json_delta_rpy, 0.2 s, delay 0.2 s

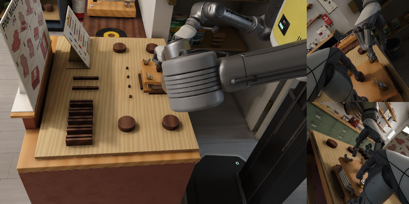R 385 -251 87, 22 27 -94, 58 74 34, 31, tips 13 17 134, 17 82 135, 7 47 81, -11 43 71. L 452 -152 104, 4 -19 -98, -22 96 -19, 33, tips 13 -17 135, 16 -84 135, 7 -47 80, -11 -44 71. Base. Camera 580 687 735, -10 -72 -69, -99 3 11

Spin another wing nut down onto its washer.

{"right": {"position": {"x": 6.9, "y": 1.5, "z": -1.0}, "grip": 0.33}, "left": {"grip": 0.30}}
